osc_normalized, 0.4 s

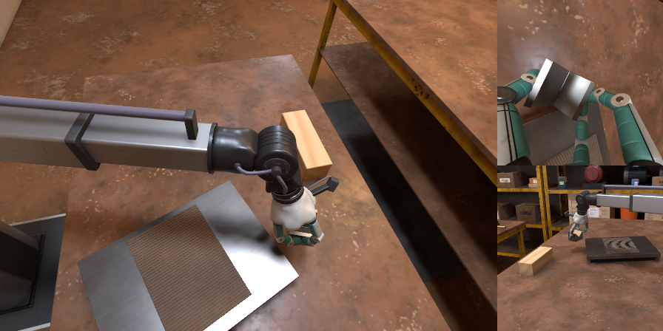R 861 -321 112, 28 -30 -91, -41 -90 17, 49, tips 0 -71 145, 8 10 143, -9 10 143. Camera 673 -483 677, 17 54 -82, 97 -24 4

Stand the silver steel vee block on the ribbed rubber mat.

[-0.589, -0.077, 0.000, 0.002, -0.004, -0.085, 0.53, 0.000, 0.000, 0.000, 0.000, 0.000, 0.000, 0.000, 0.000, 0.000]
